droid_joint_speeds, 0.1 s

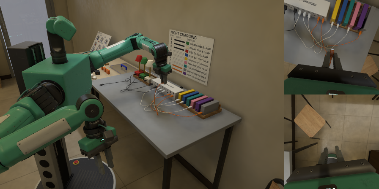R joints 122 90 -100 125 -91 102 -112, 427 -486 216, 21 -14 -97, -57 -82 0, 25. L joints 110 39 -95 104 93 -100 111, 585 204 233, 16 20 -97, 75 -66 -2, 12. Torso joints 536. Base. Camera 604 -952 723, -12 88 -45, 99 13 1

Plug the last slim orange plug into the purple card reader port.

[-0.01, 0.01, -0.01, 0.01, -0.01, -0.01, 0.00, 0.77, -0.16, -0.45, -0.20, -0.67, -0.18, 0.35, -0.44, 1.00, 0.005, 0.000, 0.000, 0.00]
